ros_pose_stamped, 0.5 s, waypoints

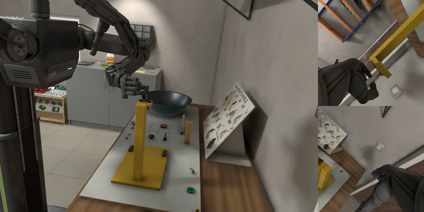R 432 -308 464, 0 0 -100, 100 0 0, 81, tips 13 -10 103, 18 89 104, 3 90 105, -11 90 102, -24 88 86. L 474 -89 323, 98 -20 3, 19 98 2, 6, tips 15 -26 91, 15 -53 92, 5 -36 62, -8 -34 55, -18 -33 50. Base. Camera 609 -833 538, -12 94 -33, 99 15 8
right_pose: {position: {x: 0.4323, y: -0.3078, z: 0.4643}, orientation: {x: -0.707, y: -0.707, z: 0.000, w: 0.001}}
right_gripper: {position: 0.0806}
right_thumb: {thumb_x: 0.0125, thumb_y: -0.0104, thumb_z: 0.1033}
right_index: {index_x: 0.0177, index_y: 0.0890, index_z: 0.1043}
right_middle: {middle_x: 0.0033, middle_y: 0.0896, middle_z: 0.1053}
right_ring: {ring_x: -0.0105, ring_y: 0.0899, ring_z: 0.1022}
right_little: {little_x: -0.0237, little_y: 0.0878, little_z: 0.0858}
left_pose: {position: {x: 0.4742, y: -0.0894, z: 0.3225}, orientation: {x: 0.075, y: 0.691, z: -0.063, w: 0.716}}
left_gripper: {position: 0.0063}
left_thumb: {thumb_x: 0.0146, thumb_y: -0.0257, thumb_z: 0.0909}
left_index: {index_x: 0.0150, index_y: -0.0529, index_z: 0.0920}
left_middle: {middle_x: 0.0055, middle_y: -0.0363, middle_z: 0.0619}
left_ring: {ring_x: -0.0079, ring_y: -0.0337, ring_z: 0.0550}
left_little: {little_x: -0.0183, little_y: -0.0327, little_z: 0.0498}
base: {forward: 0.0000, left: 0.0000, turn_left: 0.000}

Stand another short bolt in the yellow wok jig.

right_pose: {position: {x: 0.4320, y: -0.3086, z: 0.4638}, orientation: {x: -0.707, y: -0.707, z: 0.000, w: 0.001}}
left_pose: {position: {x: 0.4742, y: -0.0894, z: 0.3325}, orientation: {x: 0.075, y: 0.691, z: -0.064, w: 0.716}}
left_gripper: {position: 0.0067}
left_thumb: {thumb_x: 0.0147, thumb_y: -0.0252, thumb_z: 0.0909}
left_index: {index_x: 0.0139, index_y: -0.0539, index_z: 0.0940}
left_middle: {middle_x: 0.0055, middle_y: -0.0370, middle_z: 0.0613}
left_ring: {ring_x: -0.0080, ring_y: -0.0337, ring_z: 0.0550}
left_little: {little_x: -0.0182, little_y: -0.0327, little_z: 0.0499}
base: {forward: 0.0000, left: 0.0003, turn_left: 0.000}
